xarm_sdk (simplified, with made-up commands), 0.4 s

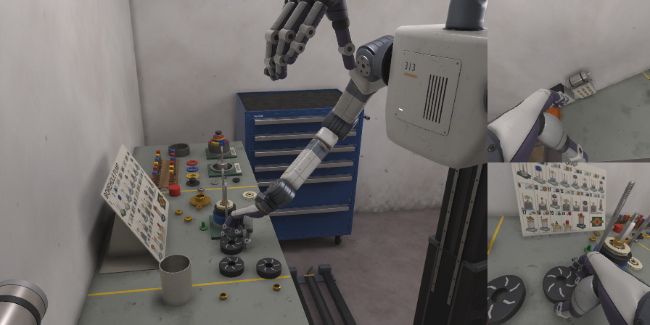R 416 -419 824, 40 23 -89, 57 -82 5, 46, tips 15 6 125, 15 90 126, 6 44 73, -10 40 65, -21 39 59. L 530 191 1496, 0 0 -100, -100 0 0, 96, tips 15 12 123, 21 -106 124, 4 -106 125, -13 -107 122, -28 -104 102. Base. Camera 823 665 1589, -35 -85 -39, -92 38 -1
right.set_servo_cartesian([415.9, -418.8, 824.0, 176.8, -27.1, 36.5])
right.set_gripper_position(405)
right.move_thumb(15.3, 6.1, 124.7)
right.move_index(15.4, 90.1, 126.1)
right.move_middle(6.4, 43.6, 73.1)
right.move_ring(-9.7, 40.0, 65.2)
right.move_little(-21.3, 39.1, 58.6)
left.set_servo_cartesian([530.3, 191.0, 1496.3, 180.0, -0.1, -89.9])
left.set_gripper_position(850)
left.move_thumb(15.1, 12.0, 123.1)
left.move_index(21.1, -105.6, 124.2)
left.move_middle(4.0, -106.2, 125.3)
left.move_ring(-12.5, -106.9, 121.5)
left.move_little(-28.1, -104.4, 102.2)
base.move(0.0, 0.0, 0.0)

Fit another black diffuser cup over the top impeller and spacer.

right.set_servo_cartesian([416.1, -418.8, 824.1, 176.8, -27.1, 36.5])
right.set_gripper_position(254)
right.move_thumb(16.1, 24.2, 123.7)
right.move_index(15.7, 72.0, 125.0)
right.move_middle(6.4, 43.5, 67.7)
right.move_ring(-9.6, 39.9, 60.0)
right.move_little(-20.3, 40.2, 54.6)
left.set_servo_cartesian([530.5, 190.9, 1496.2, 180.0, -0.1, -89.9])
base.move(0.0, -0.1, 0.0)
